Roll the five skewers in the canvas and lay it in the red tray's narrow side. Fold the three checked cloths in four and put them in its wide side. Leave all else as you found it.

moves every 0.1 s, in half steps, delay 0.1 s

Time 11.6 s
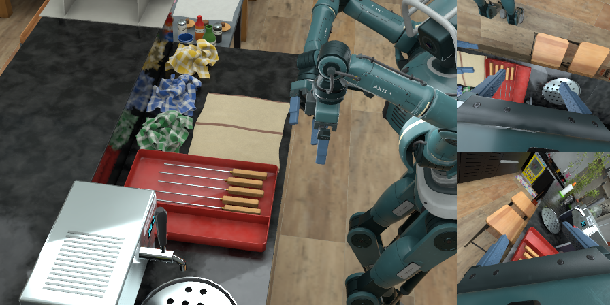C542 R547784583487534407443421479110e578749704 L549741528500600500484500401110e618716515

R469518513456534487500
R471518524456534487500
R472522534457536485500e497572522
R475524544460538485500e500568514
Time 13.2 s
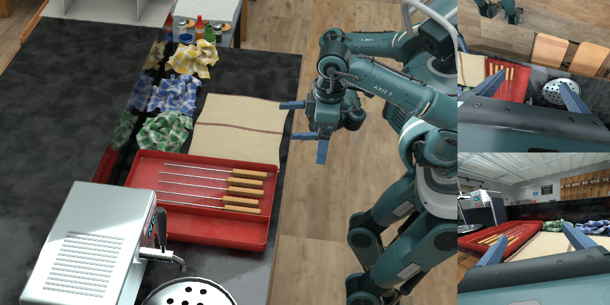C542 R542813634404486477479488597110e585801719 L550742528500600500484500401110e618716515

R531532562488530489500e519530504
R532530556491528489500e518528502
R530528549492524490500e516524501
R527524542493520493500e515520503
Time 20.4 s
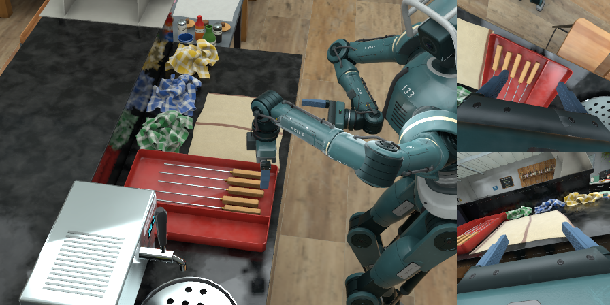C542 R555825656401500514514500599110e594813721 L521797563500600505505505400099e580742512

L521490437514476497500e552506456
L524496439516476494500e552514456
L530500445519476494500e555522455
L533504452523476494500e556528456
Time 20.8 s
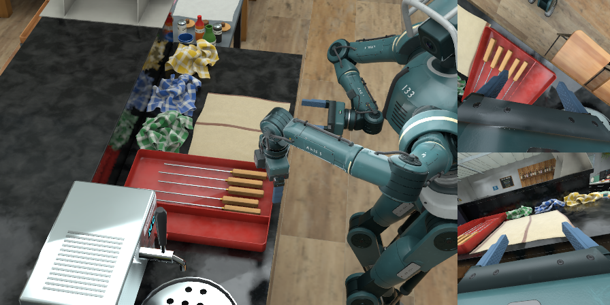C542 R555825656401500514514500599110e594813721 L526795549500599515523515404099e591744502

L536510461527476492500e554540457
L535516473531480490500e549548460
L535520485534482489500e545556465
L534520499536486490500e539562471
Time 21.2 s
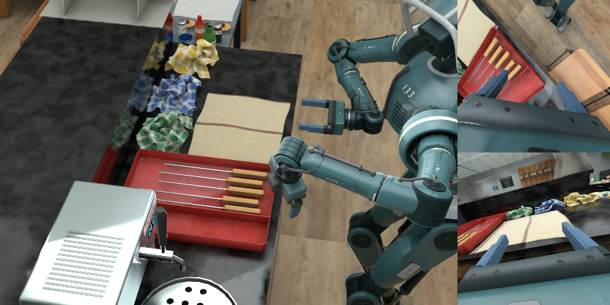C542 R555825656401500514514500599110e594813721 L534797541501593536540533414099e603753493

L530522513538490490500e530568477
L522524525538492490500e518574484
L514524533537496491500e510580490
L505524539532498495500e501576496
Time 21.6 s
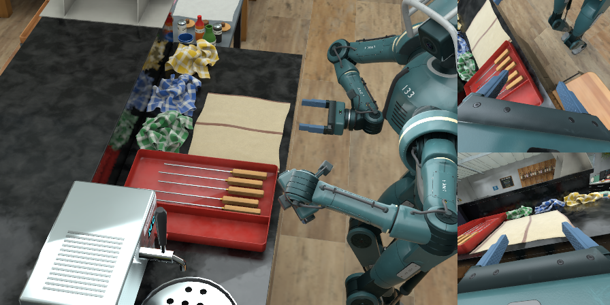C542 R555825656401500514514500599110e594813721 L540802543502579561550552431099e611769488

L494526542528500497500e491572503
L481524543522502503500e479566510
L470526545517504507500e467560516
L465530549512504508500e462552520
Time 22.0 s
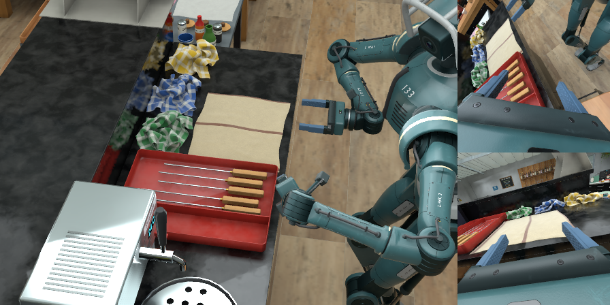C542 R555825656401500514514500599110e594813721 L539808551503564577551565444099e608785488

L460526555508504510500e457544524
L460524560505506511500e453534526
L461520565502510511500e445526531
L464518567498512513500e443518534
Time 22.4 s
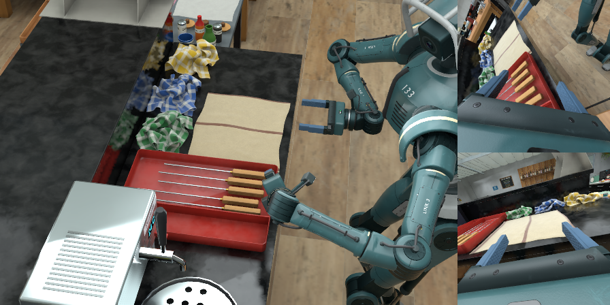C542 R555825656401500514514500599110e594813721 L530814563502558581544572447099e598795493

L467516570494514513500e441510537
L474514567489516512500e440498539
L479512563484520513500e440492542
L483512556479522513500e441486544
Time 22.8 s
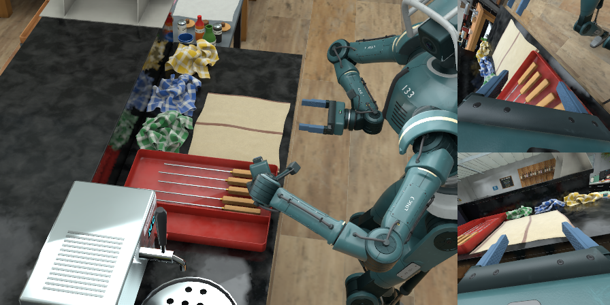C542 R555825656401500514514500599110e594813721 L523818578506562578531573439099e585797501

L486512549476522510500e442478546
L487510540472522510500e444470547
L487508530468520512500e450466546
L487504523465518512500e455460545
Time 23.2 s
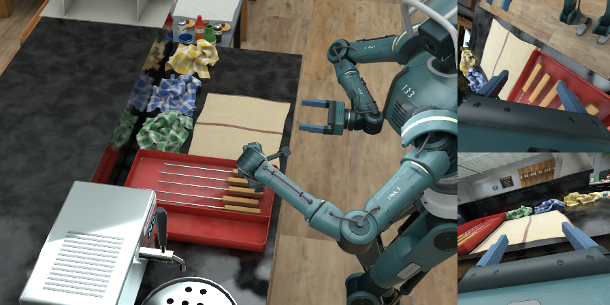C542 R555825656401500514514500599110e594813721 L519820589513576564514562423099e572793512

L485498514466518511500e460460545
L483494508466516511500e466458542
L483490503467512514500e471456539
L481486499469510513500e475454536
